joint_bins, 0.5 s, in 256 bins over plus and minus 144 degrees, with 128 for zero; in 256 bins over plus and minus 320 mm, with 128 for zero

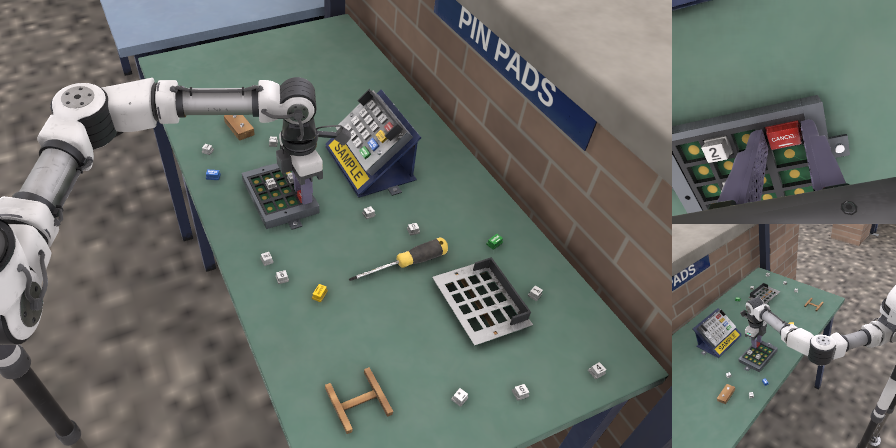R joints -76 97 93 86 -97 -87 -20, 724 315 37, 1 0 -100, 18 -98 1, 31. Torso joints 630. Base. Camera 572 -576 913, 16 66 -73, 97 -23 1

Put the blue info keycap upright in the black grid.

125 129 126 130 127 127 131 72 128 128 128 128
